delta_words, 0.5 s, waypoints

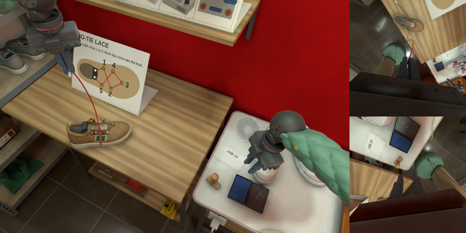R 242 732 370, -26 97 -5, 21 0 -98, 24. L -296 450 525, 1 100 -3, 96 0 28, 6. Base. Camera 928, -1 79 62, 100 1 0

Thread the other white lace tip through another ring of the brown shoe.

R right 0 L right 126 down 22 near 10 tipaway 1 ccw 14 open 1
